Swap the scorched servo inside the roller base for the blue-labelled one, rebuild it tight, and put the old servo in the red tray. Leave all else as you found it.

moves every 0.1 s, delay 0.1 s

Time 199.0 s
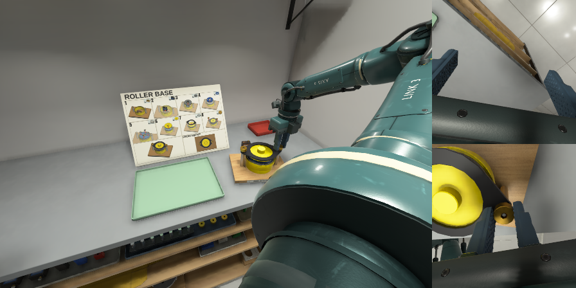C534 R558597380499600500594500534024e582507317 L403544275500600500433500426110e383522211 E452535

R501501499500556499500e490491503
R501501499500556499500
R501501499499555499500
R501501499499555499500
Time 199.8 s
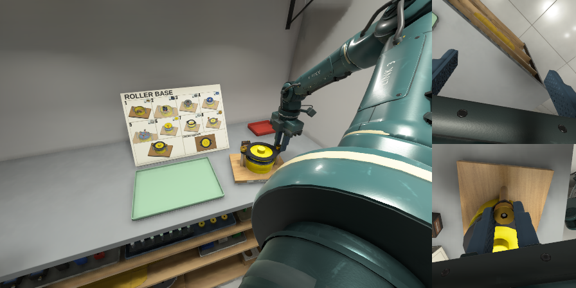C534 R558597380500600501528501404024e571497320 L403543275500600500433500426110e383522211 E452535

R501501499500556499500
R501501499500556500500
R500501499500552500500
R500501499500534500500
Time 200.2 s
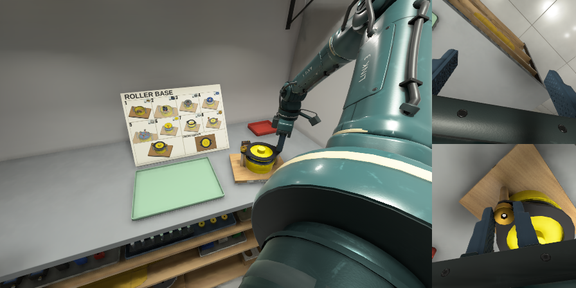C534 R558597379500600500442500418025e559492323 L403543275500600500433500426110e383522211 E452535

R500501500500514500500
hold
hold
R500500500500500500514
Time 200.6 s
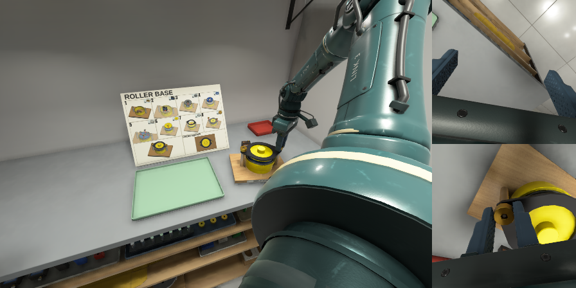C534 R558597379500600500433500426024e557492323 L403543275500600500433500426110e383522211 E452535

R500500500500500500510
hold
R500500500
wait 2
R499488501500500500506
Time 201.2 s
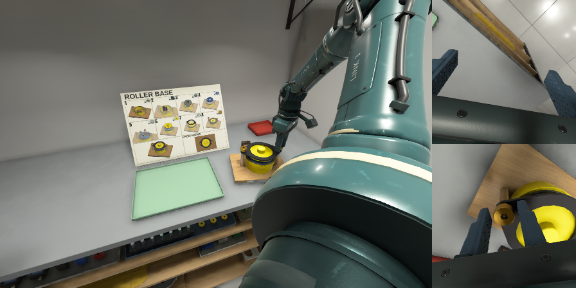C534 R558597379500600500433500426034e557492323 L403543275500600500433500426110e383522211 E452535

R497476504500499500500
R489474514500496500500
R481482525500491500500
R474497534499483500500
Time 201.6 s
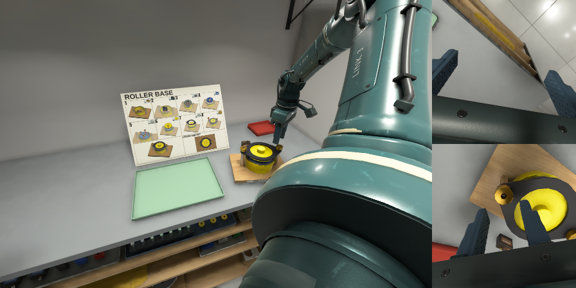C534 R555588383500600500436500423040e556489322 L403543275500600500433500426110e383522211 E452535

R469509539499476500500
R468518541500469500500
R469523540500465500500
R471527538500468501500
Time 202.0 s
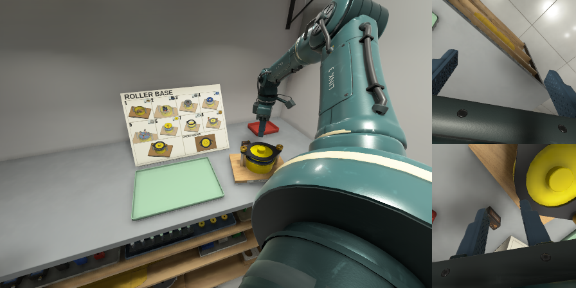C534 R541593402501600499476499403040e549506336 L403543275500600500433500426110e383522211 E452535

R474529534501474501500
R481526524501481501500
R489520514501489500500
R494511507501495500500
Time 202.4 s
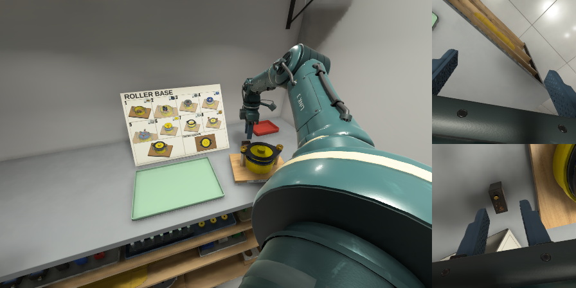C534 R533604412500600499504499400040e541522343 L403543275500600500433500426110e383522210 E452535

R498504503
hold
hold
R500501500 L500501500
R500506500e501505500 L500505500e500505500
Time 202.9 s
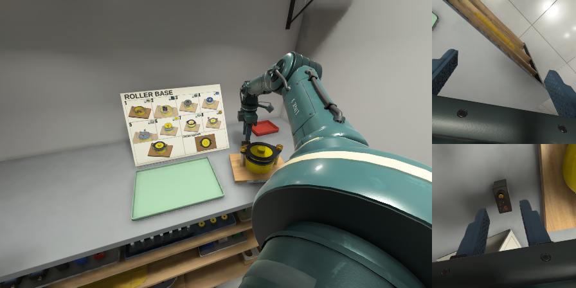C534 R532605413500600500506500400040e540523344 L403543275500600500433500426110e383522211 E452535

R500513500e501513500 L500513500e500513500
R500520500e500520500 L500520500e500520500
R500523500e500522500 L500523500e500523500
R500521500e500521500 L500521500e500521500
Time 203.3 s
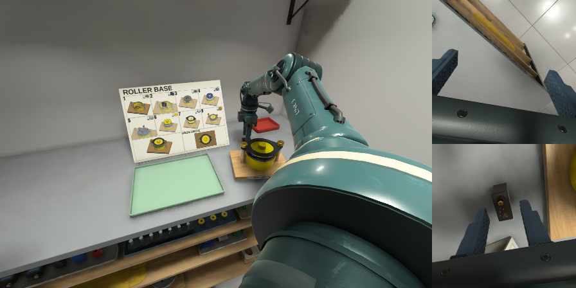C534 R532606413500600500506500400040e540523344 L403544275500600500433500426110e383522210 E452535

R500515500e500516500 L500516500e500516500
R500507500 Le500509499
hold
hold
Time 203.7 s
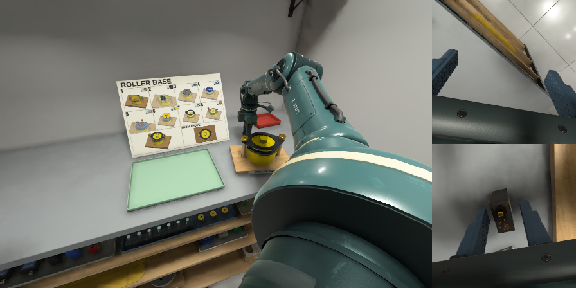C534 R532605413500600500506500400040e541523344 L403543275500600500433500426110e383522211 E452535

hold
hold
R501501501
R502500501500499501460
R501500501
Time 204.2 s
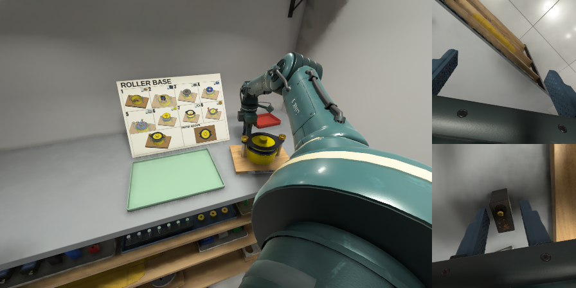C534 R533605413500600500506500400040e540523344 L403544275500600500433500426110e383522211 E452535

hold
hold
hold
hold
